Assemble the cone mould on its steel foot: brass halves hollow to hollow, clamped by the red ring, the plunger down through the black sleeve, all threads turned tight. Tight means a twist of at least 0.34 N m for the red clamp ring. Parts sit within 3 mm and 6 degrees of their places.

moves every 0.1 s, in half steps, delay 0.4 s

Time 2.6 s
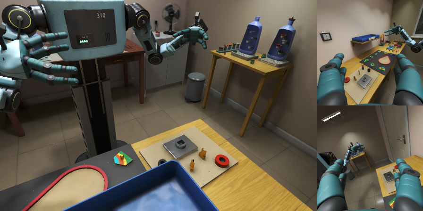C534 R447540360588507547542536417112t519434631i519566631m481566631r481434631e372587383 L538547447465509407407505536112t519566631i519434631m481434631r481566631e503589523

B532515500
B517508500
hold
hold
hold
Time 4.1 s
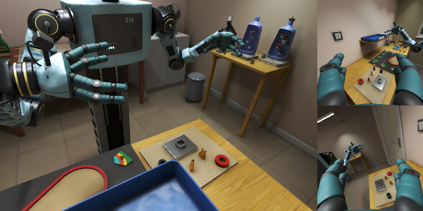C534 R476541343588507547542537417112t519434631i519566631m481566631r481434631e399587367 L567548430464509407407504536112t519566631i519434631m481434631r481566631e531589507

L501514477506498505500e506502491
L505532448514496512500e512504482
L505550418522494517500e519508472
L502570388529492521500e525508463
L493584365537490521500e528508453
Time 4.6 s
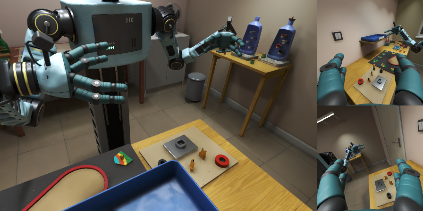C534 R476541343588507547542537417112t519434631i519566631m481566631r481434631e399587367 L567548430464509407407504536112t519566631i519434631m481434631r481566631e531589507

L480596350542488517500e531506446
L462604343544486510500e532506441
L448608343544484503500
L432608349540484494500
L423600364534484486500e530496442
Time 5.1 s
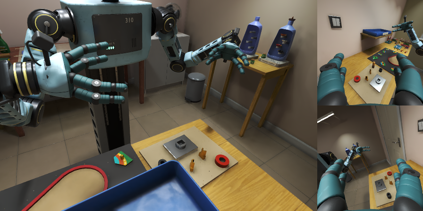C534 R476541343588507547542537417112t519434631i519566631m481566631r481434631e399587367 L568560412466519408406487532112t519566631i519434631m481434631r481566631e535591501

L416590381528486478500e528494446
L415578401520490473500e527490451
L418566419512494472500e522492455
L424552438506498474500e518492463
L436540455501500477500e516492471
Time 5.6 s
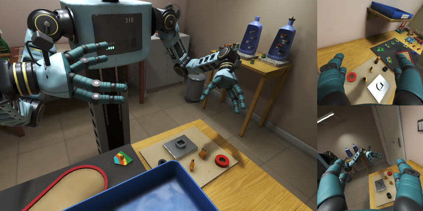C534 R476541343588507547542537417112t519434631i519566631m481566631r481434631e399587367 L557583379474546415404477517112t519566631i519434631m481434631r481566631e541592488

L450528471499500481500e512494479
L468516483e508496487
L484508494498500494500
hold
hold
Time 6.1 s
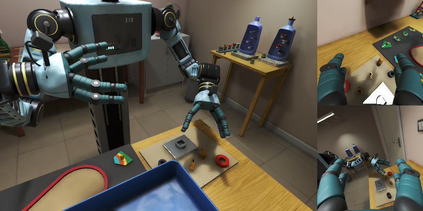C534 R476541343588507547542537417112t519434631i519566631m481566631r481434631e399587367 L541597361488558419401494511112t519566631i519434631m481434631r481566631e546590479

hold
hold
hold
L500498503
L498496504
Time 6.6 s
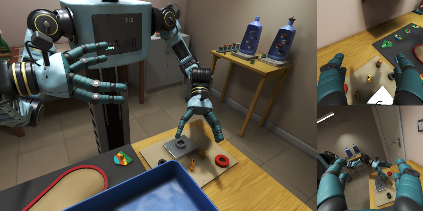C534 R476541343588507547542537417112t519434631i519566631m481566631r481434631e399587367 L538600359491557419401500511112t519566631i519434631m481434631r481566631e547589477

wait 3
L500508503t500494500i500506500m500506500r500494500
L501516502t500488500i500512500m500512500r500488500
L500528500t500488500i500512500m500512500r500488500
L498534501t500489500i500511500m500511500r500489500
L498540501t500489500i500511500m500511500r500489500
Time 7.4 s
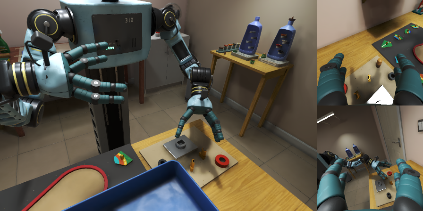C534 R476541343588507547542537417112t519434631i519566631m481566631r481434631e399587367 L537600359491557419401500511112t519566631i519434631m481434631r481566631e547589477

L500542503t500489500i500511500m500511500r500489500
L498540501t500489500i500511500m500511500r500489500
L498540501t500489500i500511500m500511500r500489500
L498540501t500489500i500511500m500511500r500489500
L501540502500498500500t500488500i500511500m500511500r500489500
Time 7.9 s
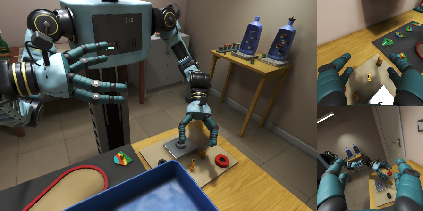C534 R476541343588507547542537417112t519434631i519566631m481566631r481434631e399587367 L537606359491557419401500511079t519547631i519451631m481451631r481548631e545590478

L501540502t500493500i500512500m500512500r500488500
L500540500t500494500i500505500m500505500r500495500
L498534501i500506500m500506500r500494500
L500530503t500495498i500506498m500506498r500493498
L500522503t500489496i500517495m500517495r500483495
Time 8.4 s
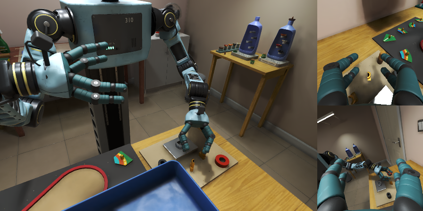C534 R476541343588507547542537417112t519434631i519566631m481566631r481434631e399587367 L538615358491557419401500511046t519529632i519467632m481467632r481532632e543592480

L500520503t500501500i500501500m500501500r500499500
L498512501t500504501
L500508503t500505502
hold
Li500499500m500499500
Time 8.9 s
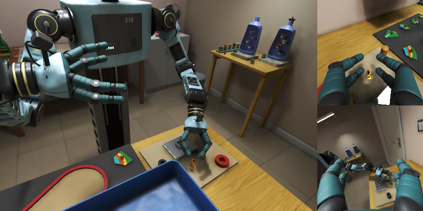C534 R475541343588507547542537417112t519434631i519566631m481566631r481434631e399587367 L538622358491558419401500510022t519519629i519481629m481481629r481518629e541593480

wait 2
L501510502t500495500i500505500m500505500r500495500
L501522502
L501530502t500495500i500505500m500505500r500495500
L500528503t500497499i500505499m500505499r500495499
L500522503t500495500i500504500m500504500r500495500
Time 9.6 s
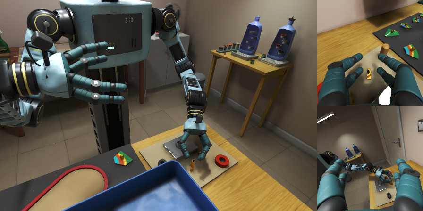C534 R476541343588507547542537417112t519434631i519566631m481566631r481434631e399587367 L538624359492557419401500510033t519524631i519476631m481476631r481524631e541593480

L498514501t500495500i500504500m500504500r500495500
Li500504500m500504500r500496500
Lt500495500i500504500m500504500r500495500
Lt500495500i500504500m500504500r500495500
Lt500495500i500504500m500504500r500495500
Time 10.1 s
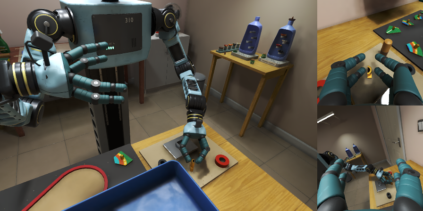C534 R476541343588507547542537417112t519434631i519566631m481566631r481434631e399587367 L538629358491557419401500510019t519517631i519483631m481483631r481517631e540593480

Lt500495500i500504500m500504500r500495500
Lt500495500i500504500m500499500r500500499
Lt500496500i500504500m500499500r500501499
Li500504500
L500494503i500505500
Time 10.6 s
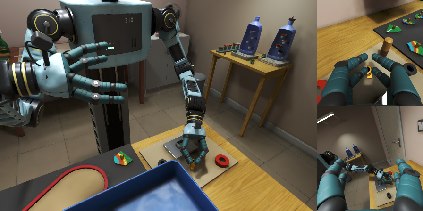C534 R475541343588507547542537417112t519434631i519566631m481566631r481434631e399587367 L538630358492557419401500510005t519510631i519488631m481488631r481511631e540593480

L500488503t500497499i500504499m500505499r500496499
L500476503t500496498i500505497m500506498r500494498e512494499
L500466503m500506498
L500460500t500496498
L501462502i500505498
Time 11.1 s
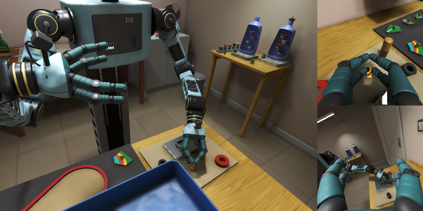C534 R476541343588507547542537417112t519434631i519566631m481566631r481434631e399587367 L538630358492557419401500510000t519506631i519492631m481487631r481512631e540593480

L500474503r500499500
hold
L498496501i500504498
Lt500497499
hold
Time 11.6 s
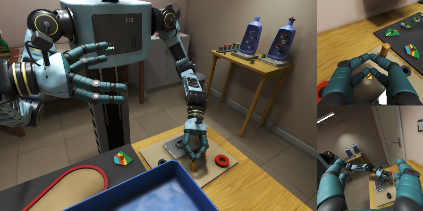C534 R476541343588507547542537417112t519434631i519566631m481566631r481434631e399587367 L538623358492557419401500510000t519505631i519492631m481492630r481507629e542592480

Lt500498499
L498502501500494500500t500502499i500500499m500498500r500502500
L498504501502488499500t500509500i500494500m500493501r500507501
L500508500502482499500t500514500i500489500m500490501r500511501
L500508500499480498500i500490501r500510501
L501510502499480498500r500506501
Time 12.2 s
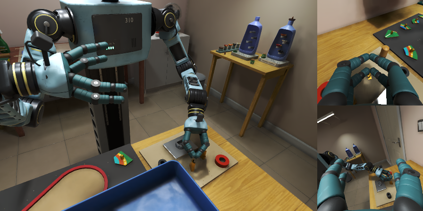C534 R476541343588507547542537417112t519434631i519566631m481566631r481434631e399587367 L538622358492558419401500510000t519505631i519492631m481492630r481507630e542592480

L501508502499482498500t500501500i500498500
L501504502500486500500
hold
hold
hold
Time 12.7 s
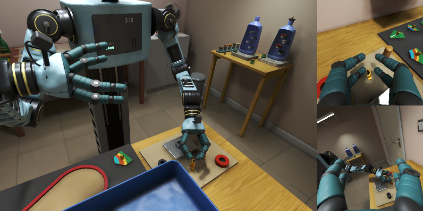C534 R475541343588507547542537417112t519434631i519566631m481566631r481434631e399587367 L538624358502558418400500498021t519519631i519481631m481482631r481518631e535596480

L500510503500496500500
L500522503500492500500
L500528503500492500500
L498526501t500496500i500504500m500504500r500495500
L500520503
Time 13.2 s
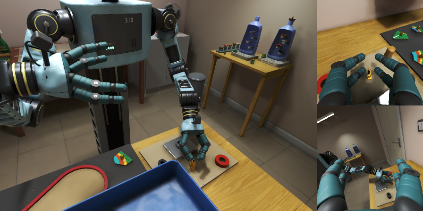C534 R475541343588507547542537417112t519434631i519566631m481566631r481434631e399587367 L538624358506558419400500493021t519518631i519481631m481482631r481518631e532597479

L500514503t500496500i500504500m500504500r500495500
Lt500496500i500504500m500504500r500495500
Lt500496500i500504500m500504500r500495500
Lt500496500i500504500m500504500r500495500
Lt500496500i500504500m500502500r500499499
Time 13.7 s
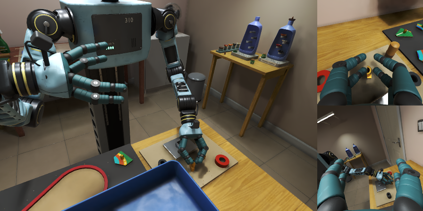C534 R475541343588507547542537417112t519434631i519566631m481566631r481434631e399587367 L538629358509558419401500489014t519515631i519484631m481485631r481514631e528598479

Lt500496500i500504500m500499500r500500499
Lt500496500i500504500
Lt500496500i500504500r500499500
Lt500501500i500501500m500502500r500499500
Lt500497498i500505497m500507497r500494497
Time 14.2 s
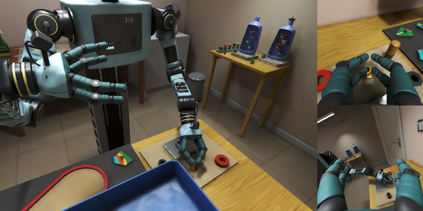C534 R475541343588507547542537417112t519434631i519566631m481566631r481434631e399587367 L538630358509558419401500489003t519509631i519490631m481488631r481511631e528598479

Lt500493496i500512494m500514494r500487494
Lt500488494i500518490m500519491r500481491
Lt500495498i500508496m500510496r500491496
Lt500499500i500502499m500503499r500497499
Lt500500499i500501499
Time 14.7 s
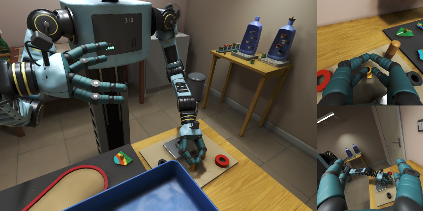C534 R475541343588507547542537417112t519434631i519566631m481566631r481434631e399587367 L538630358509558419401500489000t519506630i519493630m481489631r481510631e528598479

L500496503t500500499
L500492503
L500486503t500499500
L500480500
L500474500t500498500
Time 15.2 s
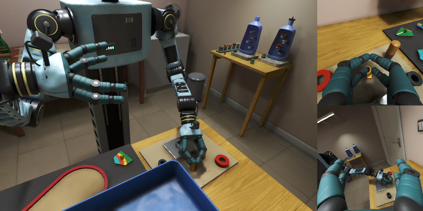C534 R475541343588507547542537417112t519434631i519566631m481566631r481434631e399587367 L538630358509558419401500489000t519506630i519493630m481489630r481510631e528598479

L500470500i500503500
L500468503i500503499
L500470503
L500478503
hold
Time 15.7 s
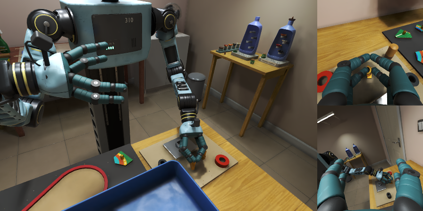C534 R475541343588507547542537417112t519434631i519566631m481566631r481434631e399587367 L538627358509558419401500489000t519507630i519493630m481489631r481510631e528598479

hold
Lt500498499
hold
hold
L499494506500508500500e525490504
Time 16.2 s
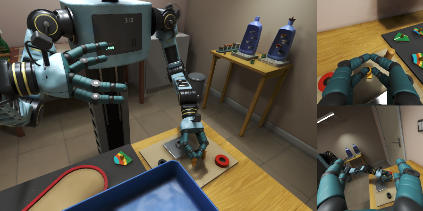C534 R475541343588507547542537417112t519434631i519566631m481566631r481434631e399587367 L538622358509558419401500489000t519506630i519493630m481489631r481510631e529598479

L499488508500518500500
L499482513500530500500
L498480518500538500500
L492480527498544501500
L491482536498544501500
L488484545500546500500
L486486549500546500500
L483488556500546500500
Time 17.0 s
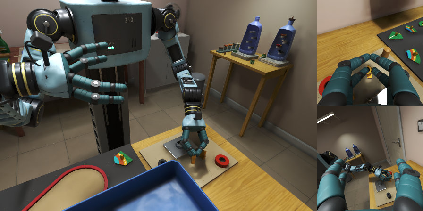C534 R475541343588507547542537417112t519434631i519566631m481566631r481434631e399587367 L538620360498558419400500503000t519506630i519493630m481489631r481510631e538594481

L482490557501544502500
L480494558501546502500
L481496556501546502500
L481498550498546501500
L485498545498546501500
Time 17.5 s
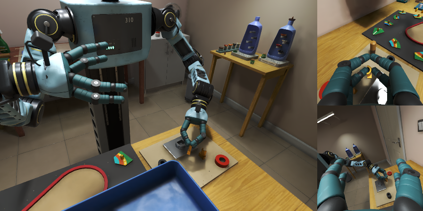C534 R476541343588507547542537417112t519434631i519566631m481566631r481434631e399587367 L535617368472558423406501535000t519506630i519493630m481489631r481510631e553583487

L488500538500546500500
L490502531500546500500
L490504524500540500500
L491506519500532500500
L494512512500520500500
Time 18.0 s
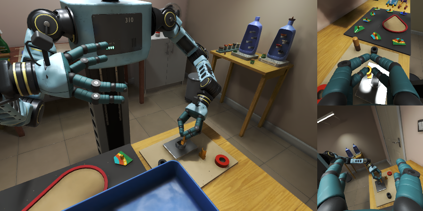C534 R476541343588507547542537417112t519434631i519566631m481566631r481434631e399587367 L530617380449558436422500563000t519506630i519493630m481489631r481510631e558577491

L497516507
L498514504
L500508503
hold
hold
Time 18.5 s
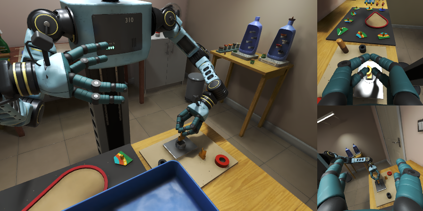C534 R476541343588507547542537417112t519434631i519566631m481566631r481434631e399587367 L528618385434558452442500581000t519506630i519493630m481489631r481510631e558577487

L498500501
hold
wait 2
L498502501
L498506501
L498508501
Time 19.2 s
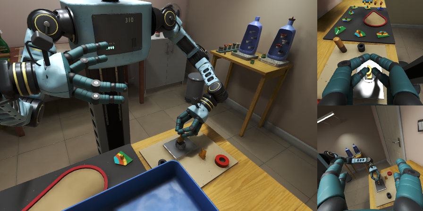C534 R476541343588507547542537417112t519434631i519566631m481566631r481434631e399587367 L528620385433558453443500582000t519506630i519493630m481489631r481510631e558578487

L498510501
L498510501
L498510501
L500508503
hold
hold
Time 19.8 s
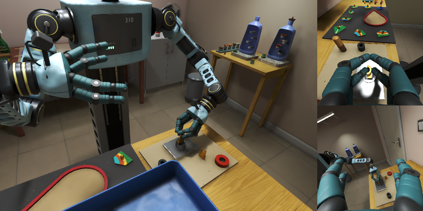C534 R476541343588507547542537417112t519434631i519566631m481566631r481434631e399587367 L528622385433558453443500582000t519506630i519493630m481489631r481510631e557579486

L498498501
hold
hold
L498504504
L498508504
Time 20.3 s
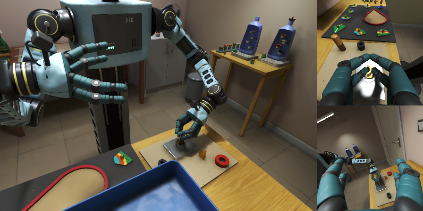C534 R476541343588507547542537417112t519434631i519566631m481566631r481434631e399587367 L528623385433558453443500582000t519506630i519493630m481489631r481510631e557579486

L497514507
L497514507
L497512507
L498510504
L498506504t500501500i500500499m500501499r500498499
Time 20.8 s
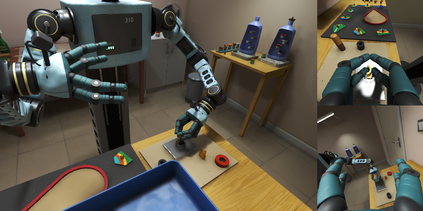C534 R476541343588507547542537417112t519434631i519566631m481566631r481434631e399587367 L528624385433558453443500582000t519506630i519493630m481489631r481510631e557579486

Lt500506501i500495501m500497500r500503500
Lt500509501i500491501m500495501r500506501
Lt500508501m500495501
Lt500505500r500504500
hold
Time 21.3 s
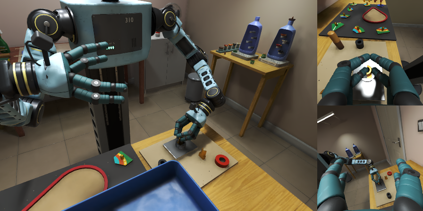C534 R476541343588507547542537417112t519434631i519566631m481566631r481434631e399587367 L528626386433558453443500582000t519507630i519492630m481488631r481511631e556580487

hold
Li500499500
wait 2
L498482501t500506500i500494500m500494500r500506500
L500466500
L509456496502502499500
L524458488504502495500
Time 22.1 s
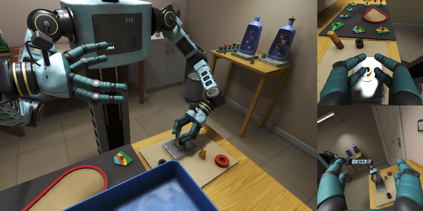C534 R476541343588507547542537417112t519434631i519566631m481566631r481434631e399587367 L528626386433558453443500582017t519517631i519484631m481483631r481517631e556580487

L549464472504504492500
L575474457507504490500
L589488446507506490500
L591502445507506490500
L574518455506506488500
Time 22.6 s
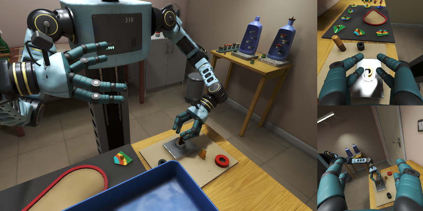C534 R476541343588507547542537417112t519434631i519566631m481566631r481434631e399587367 L529621386433559454443500582028t519522631i519478631m481478631r481522631e558578486

L551526471505504489500
L527528486
L509526496
L503518500
hold
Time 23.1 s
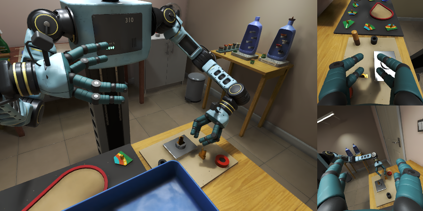C534 R476541343588507547542537417112t519434631i519566631m481566631r481434631e399587367 L547619375436566460447499585029t519523631i519478631m481477631r481523631e561576471

hold
L498500501
hold
hold
L500510503
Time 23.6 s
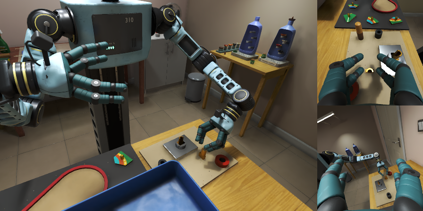C534 R476541343588507547542537417112t519434631i519566631m481566631r481434631e399587367 L550624373437568462448500585029t519523631i519478631m481477631r481523631e560577467

L500520503500498500500
L500528503
L498526501t500494500i500505500m500506500r500494500
L498520501t500490500r500489500
L498512501t500495500i500505500m500506500r500495500
L498506501t500495500i500505500m500506500r500498500
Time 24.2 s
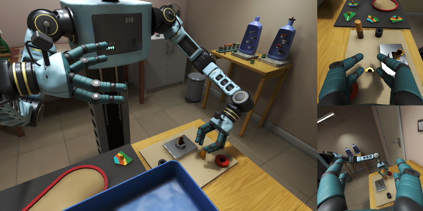C534 R476541343588507547542537417112t519434631i519566631m481566631r481434631e399587367 L550626373438568461447500585029t519523631i519478631m481477631r481523631e559577466

Li500505500m500501500r500501500
Lt500498499i500502499m500504498r500496499
Lt500497498i500506497m500509496r500491497
Lt500497498i500506497m500510496r500490496
Lt500497499r500490497
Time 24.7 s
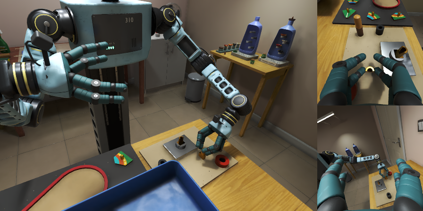C534 R476541343588507547542537417112t519434631i519566631m481566631r481434631e399587367 L550630373438568461447500585014t519514631i519484631m481482632r481518632e558578466

hold
Li500501500
L500494503
L500488503
L500476503e511488502
L498464501
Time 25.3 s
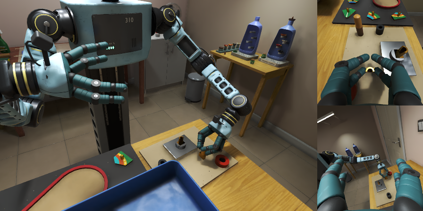C534 R476541343588507547542537417112t519434631i519566631m481566631r481434631e399587367 L550630373438568461447500585002t519509629i519491628m481483631r481517631e558578466

L498460501
L498462501
L498474501
hold
hold
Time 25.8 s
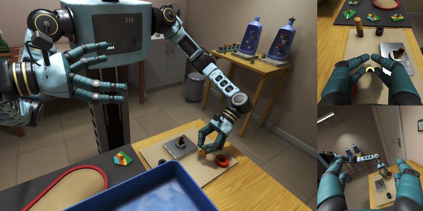C534 R476541343588507547542537417112t519434631i519566631m481566631r481434631e399587367 L550627373438568461447500585002t519509629i519491628m481483631r481517631e560577467

hold
hold
L500494503500492500500
L498492504500480500500
L495488506500468500500
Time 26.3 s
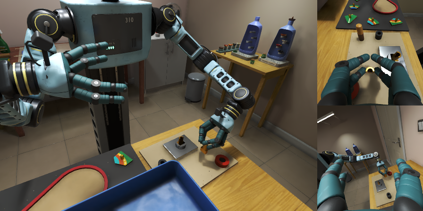C534 R476541343588507547542537417112t519434631i519566631m481566631r481434631e399587367 L550622373438568461447500585002t519509629i519491628m481483631r481517631e561576467

L491488509498460501500
L490486510498454501500
L487488509498452501500
L483488510498452501500
L481488511498452501500
